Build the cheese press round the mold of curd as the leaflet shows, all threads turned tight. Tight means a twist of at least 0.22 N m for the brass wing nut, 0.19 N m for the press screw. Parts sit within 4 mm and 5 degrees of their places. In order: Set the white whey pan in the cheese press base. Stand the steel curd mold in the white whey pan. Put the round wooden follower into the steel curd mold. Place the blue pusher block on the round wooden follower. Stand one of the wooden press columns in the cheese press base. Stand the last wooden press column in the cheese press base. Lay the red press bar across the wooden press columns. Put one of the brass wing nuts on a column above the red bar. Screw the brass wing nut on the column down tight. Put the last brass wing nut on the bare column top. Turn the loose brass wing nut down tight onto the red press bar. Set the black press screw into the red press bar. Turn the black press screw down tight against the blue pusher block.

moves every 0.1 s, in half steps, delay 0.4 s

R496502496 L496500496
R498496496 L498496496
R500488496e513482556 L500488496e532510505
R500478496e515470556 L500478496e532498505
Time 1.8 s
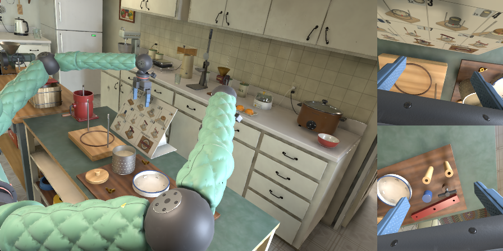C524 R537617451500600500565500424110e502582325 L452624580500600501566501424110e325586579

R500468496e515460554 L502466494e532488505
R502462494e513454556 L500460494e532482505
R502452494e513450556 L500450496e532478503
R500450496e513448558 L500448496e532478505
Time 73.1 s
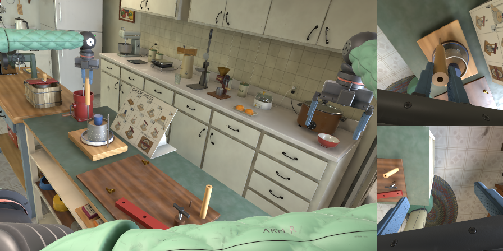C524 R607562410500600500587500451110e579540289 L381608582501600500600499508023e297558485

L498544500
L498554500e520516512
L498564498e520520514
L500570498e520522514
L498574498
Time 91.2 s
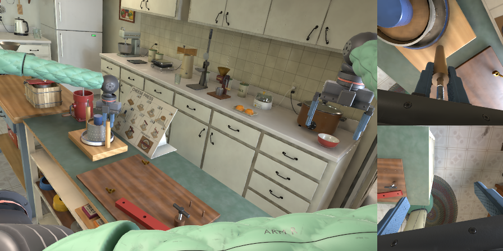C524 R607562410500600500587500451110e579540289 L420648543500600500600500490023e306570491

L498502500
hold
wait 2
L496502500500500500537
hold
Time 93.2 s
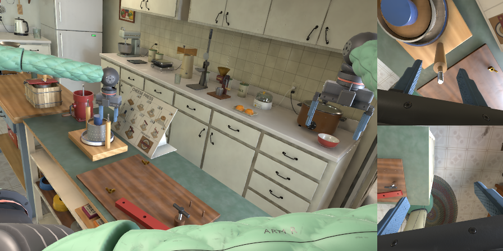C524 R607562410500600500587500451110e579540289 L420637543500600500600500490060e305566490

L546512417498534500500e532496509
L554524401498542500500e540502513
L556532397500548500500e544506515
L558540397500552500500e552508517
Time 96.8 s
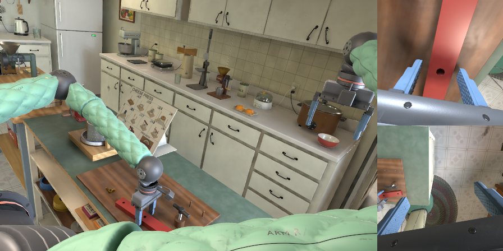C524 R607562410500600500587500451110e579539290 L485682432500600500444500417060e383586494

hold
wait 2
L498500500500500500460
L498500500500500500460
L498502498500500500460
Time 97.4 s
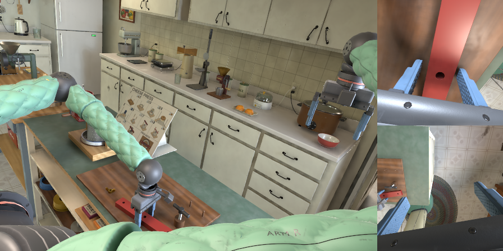C524 R607562410500600500587500451110e579539290 L484684432500600500444500417060e383588494

L498502498500500500460
L498502498500500500490
L496502500500500500490
L496494500500502500490
L496480500
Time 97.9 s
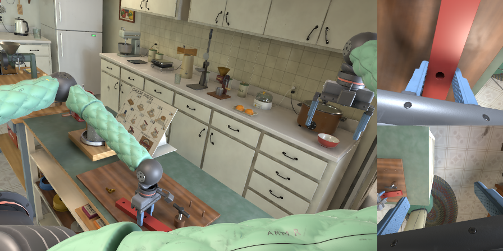C524 R607562410500600500587500451110e579539290 L485684432500600500444500417040e383588494

L492462506
L484448518
L473440537e456458509
L459436557500502500500e440454509
L451440571500504500500e426458510
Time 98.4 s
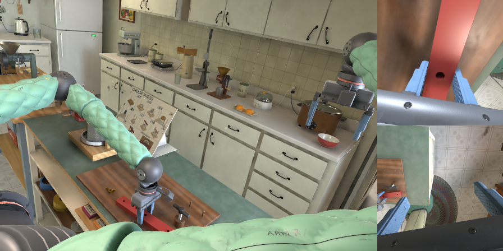C524 R608562410500600500587500451110e579539290 L484681432500600500444500417040e383587494

L446446577
L444450583500502500500
L442454585500504500500
L442456585e418476500
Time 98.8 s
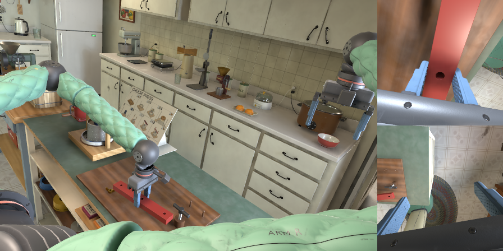C524 R607562410500600500587500451110e579539290 L478668441500600500443500418040e373578496

L442458585502504500500e426474496
L444460583500504500500e426484496
L442458583500504500500e428490493
L442458585500504500500e432488491
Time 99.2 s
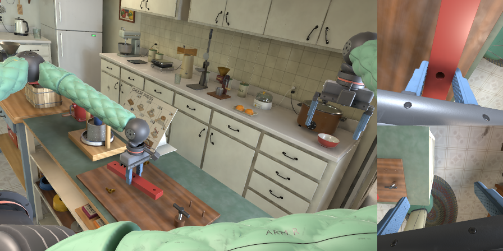C524 R607562410500600500587500451110e579539290 L467658459500600499441499420040e353573498

L442460585502504500500e440488489
L442460585502504500500e446486487
L442458585500504502500e450492489
L442458585500504500500e456494489
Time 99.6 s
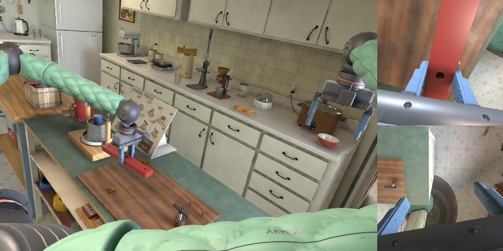C524 R607562410500600500587500451110e579539289 L455649478500600499438500421040e334569497

L442456587502504500500e454488487
L440458585502504500500e460490487
L442458583500504500500e466494489
L442458585500504500500e474494491
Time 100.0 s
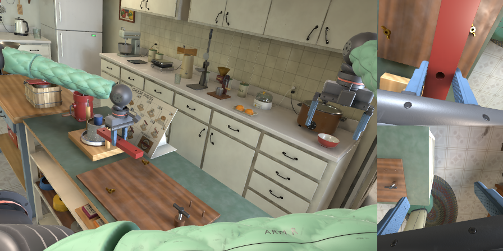C524 R607562410500600500587500451110e579540289 L443640496500600499436499423040e319567494

L442460585500504500500e480496492
L440460585e482494492
L438462587502504500500e488494494
L440466587e492496496
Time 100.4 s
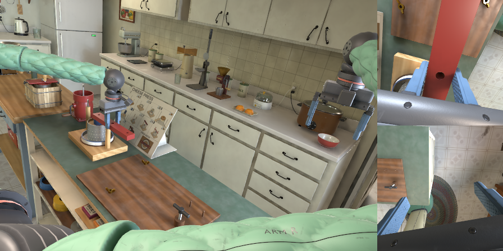C524 R607562410500600500587500451110e579540289 L431631515500600499433500426040e307565491

L440468589502504500500e500498500
L440474585e504500502
L444484579500502500500e508502504
L449494571500502500500e512504506
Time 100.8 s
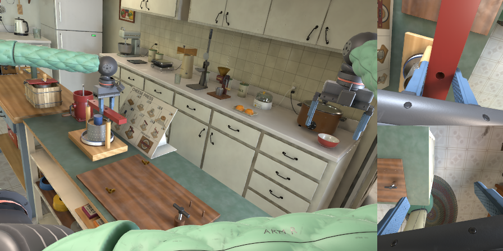C524 R607562410500600500587500451110e579540289 L419623533500600500431500428040e300564488

L457504561e516504508
L465516549502502500500
L475528535
L482532522
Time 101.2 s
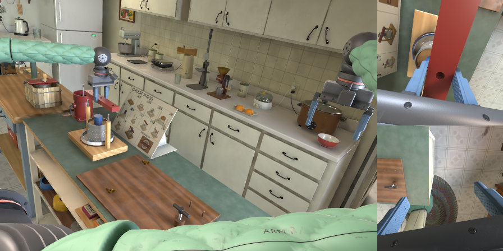C524 R607562410500600500587500451110e579540289 L407618552500600499430500429040e297564487

L490528510
L496520502
hold
hold
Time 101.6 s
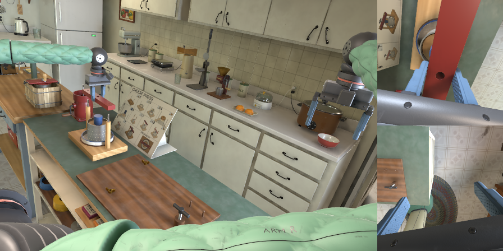C524 R607562410500600500587500451110e579540289 L401622561500600500429500430040e297566487

hold
hold
hold
hold
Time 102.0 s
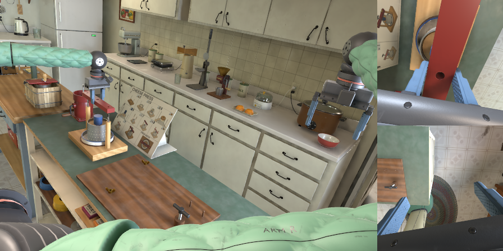C524 R607562410500600500587500451110e579540289 L400625562500600500429500430040e297568487

hold
L500508498
L500516498500502500500
L498520500
L498518500
L498518500
L498514498
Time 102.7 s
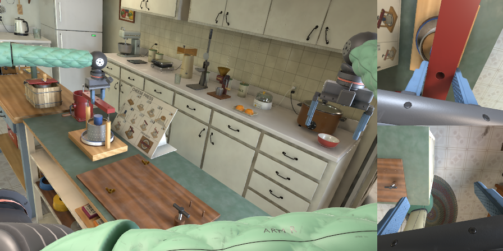C524 R607562410500600500587500451110e579540289 L401626562500600500429500430040e297568487

hold
L498502498500500500500
hold
hold
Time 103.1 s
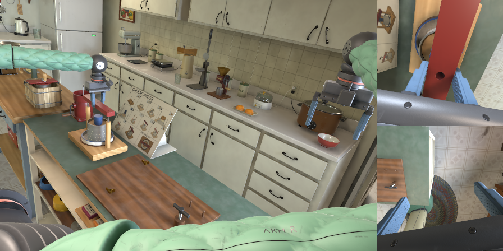C524 R607562410500600500587500451110e579540289 L401630563500600500429500430040e297570488

L498506500e520496508
L498514500e520498508
L498518498
L498522498
L496518498
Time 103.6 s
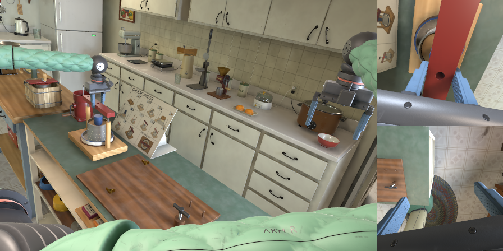C524 R607562410500600500587500451110e579540289 L401631563500600500428500430040e297570488

L496514498
L498508498
hold
hold
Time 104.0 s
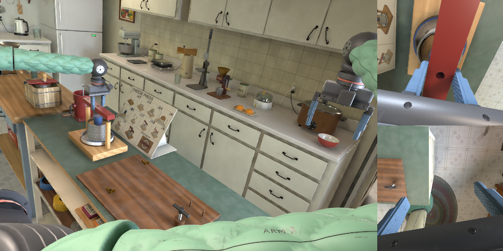C524 R607562410500600500587500451110e579540289 L401635563500600500429500430040e297571488

hold
hold
hold
L498502498496498496500
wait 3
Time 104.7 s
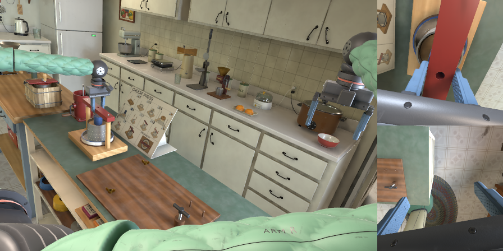C524 R607562410500600500587500451110e579540289 L401636563499600501429500430040e298571488

L498500498
hold
hold
L498508498
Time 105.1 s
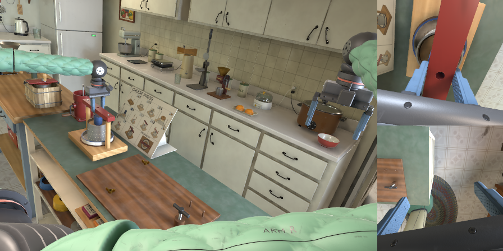C524 R607562410500600500587500451110e579540289 L401636563501600499429500430040e297572488

L498516498498500498500
L498518498
L498514498
L498508498
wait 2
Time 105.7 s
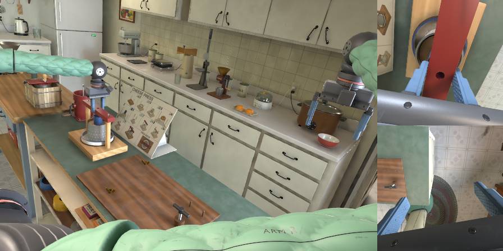C524 R607562410500600500587500451110e579540289 L401638563501600498429499429040e297573488

hold
L498500498500500500500
hold
hold
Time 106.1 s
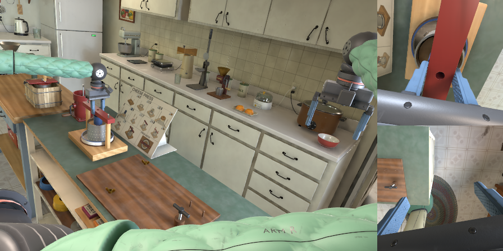C524 R607562410500600500587500451110e579540289 L401640563502600498429500429040e297574488

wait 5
L498500498500500500516
hold
hold
hold
hold
L498494498
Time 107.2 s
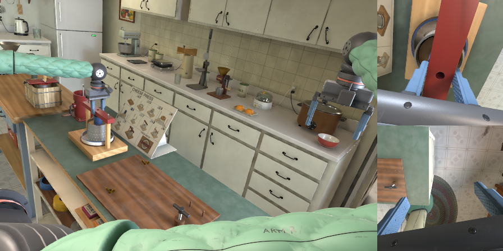C524 R607562410500600500587500451110e579540289 L401640563502600498429500429040e297574488

L498482498
L500464498
L502450496500498500500
L514446490500494500500
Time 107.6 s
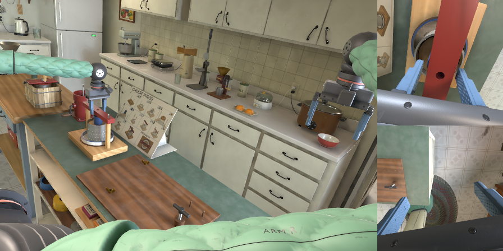C524 R607562410500600500587500451110e579540289 L401639562502600498429500429056e297574488

L528454481500492500500e536476511
L546464475500492500500e544476513
L561476469502490500500e552482517
L573494461500488502500e560488519
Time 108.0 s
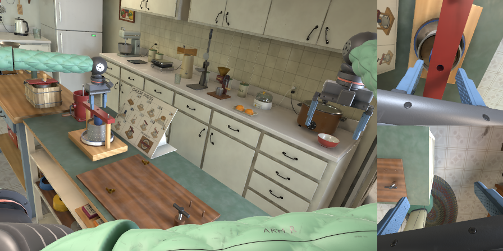C524 R607562410500600500587500451110e579540289 L401631562502600498430500429056e297572488

L585504454500486502500e572492523
L591514450500484500500e576494522
L593520448500482500500e580498522
L593526450500480500500e580502520
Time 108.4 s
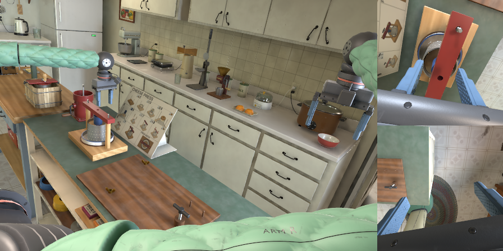C524 R607562410500600500587500451110e579540289 L412624557502600499435500424056e302567489

L589530452500482500500e584508520
L587538452500482500500e586508518
L581542456502482500500e580510514
L577548458502482500500e582518514
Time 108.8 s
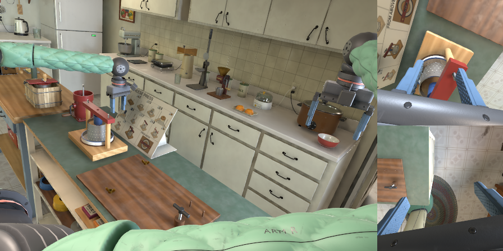C524 R608562410500600500587500451110e579540289 L432627546500600499445499417056e314565493

L573554461500482500500e580524512
L561558467500484498500e574524510
L553562471500486498500e570526509
L542566475500486500500e562530507
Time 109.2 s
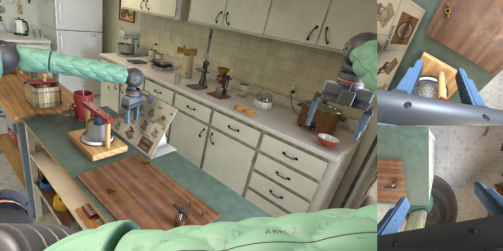C524 R607562410500600500587500451110e579540289 L451635537500600500457500410056e329566496

L536572479502488500500e556532505
L528576483502488500500
L522580486500488500500
L516576490500490500500
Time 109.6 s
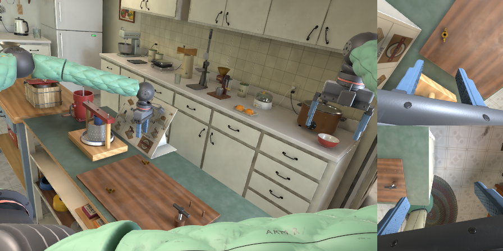C524 R607562410500600500587500451110e579539289 L465648530500600499468499405056e341571498

L508568494502492500500e534534501
L502552498e530528501
L498534498500496498500e522520500
L498520498
